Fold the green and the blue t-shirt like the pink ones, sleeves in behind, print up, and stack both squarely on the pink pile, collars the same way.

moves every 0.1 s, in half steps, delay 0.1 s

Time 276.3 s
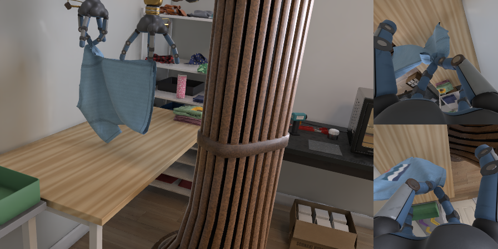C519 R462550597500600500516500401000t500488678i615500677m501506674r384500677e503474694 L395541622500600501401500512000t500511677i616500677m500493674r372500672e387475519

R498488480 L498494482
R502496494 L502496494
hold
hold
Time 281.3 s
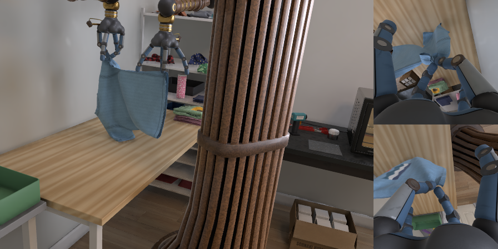C519 R475567633500600500516500401000t500488678i615500677m501506674r384500677e533478718 L408559658500600499401501510000t500511677i616500677m500493674r372500672e383487559

R519538544e540508518 L517536546
R517540542e538508516 L517538542
R515540540 L517540540
R516542538 L516542536
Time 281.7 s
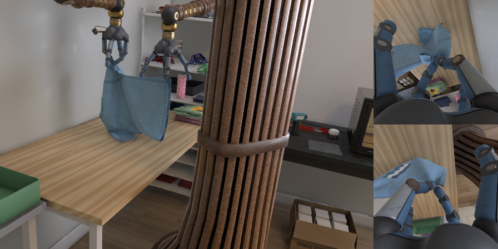C519 R478576643500600500516500401000t500488678i615500677m501506674r384500677e542480723 L411568669501600499401501510000t500511677i616500677m500493674r372500672e385492570

R516542538 L516542534
R516542534 L516540534
R514540532 L514538532
R514540530 L514538530
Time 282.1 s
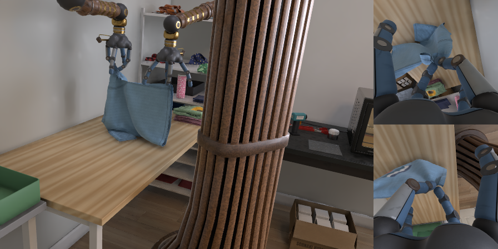C519 R481587653500600500516500401000t500488678i615500677m501506674r384500677e549483725 L414579678501600499401501510000t500511677i616500677m500493674r372500672e388496578

R512538528 L512538528
R512536526 L512536524
R512534524 L512534522
R510532520 L510530522e512508530
